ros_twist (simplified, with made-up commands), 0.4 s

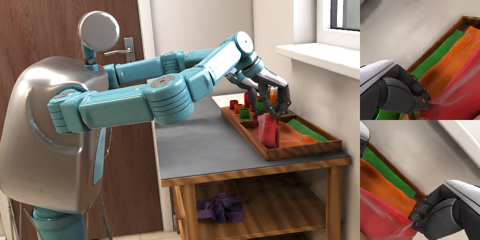R 708 -187 131, 0 -1 -100, 100 8 -1, 0, tips 12 45 122, 22 52 124, 3 56 125. L 713 -6 75, 0 0 -100, -100 -7 0, 0, tips 14 -45 125, 23 -54 125, 4 -52 126. Base. Camera 395 -1242 442, 4 96 -28, 99 -7 -9

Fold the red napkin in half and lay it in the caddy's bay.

right_twist: {linear: {x: -0.004, y: 0.001, z: 0.004}, angular: {x: 0.00, y: 0.00, z: 0.00}}
right_gripper: {position: 0.000}
right_thumb: {thumb_x: 0.000, thumb_y: 0.000, thumb_z: 0.000}
right_index: {index_x: 0.000, index_y: 0.000, index_z: 0.000}
right_middle: {middle_x: 0.000, middle_y: 0.000, middle_z: 0.000}
left_twist: {linear: {x: 0.000, y: 0.000, z: 0.000}, angular: {x: 0.00, y: 0.00, z: 0.00}}
left_gripper: {position: 0.000}
left_thumb: {thumb_x: 0.000, thumb_y: 0.000, thumb_z: 0.000}
left_index: {index_x: 0.000, index_y: 0.000, index_z: 0.000}
left_middle: {middle_x: 0.000, middle_y: 0.000, middle_z: 0.000}
cmd_vel: {linear: {x: 0.000, y: 0.000}, angular: {z: 0.000}}
